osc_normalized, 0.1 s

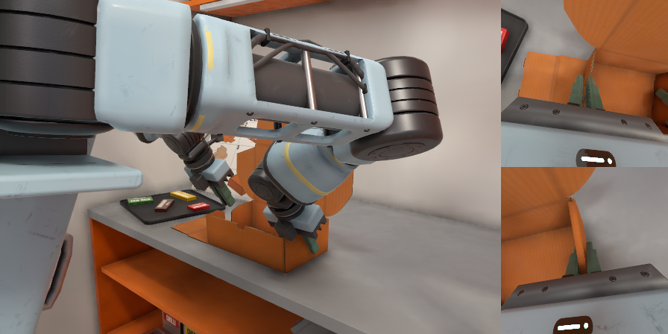R 584 -71 32, 58 3 -81, 7 -100 1, 9. L 562 168 87, 56 -3 -82, 1 -100 4, 8. Base. Camera -49 -559 361, 67 71 -20, 73 -69 -1

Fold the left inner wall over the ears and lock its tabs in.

[0.000, 0.000, 0.000, 0.000, 0.000, 0.000, 0.99, -0.002, 0.114, 0.024, -0.095, 0.017, -0.050, 0.89, 0.000, 0.000, 0.000]
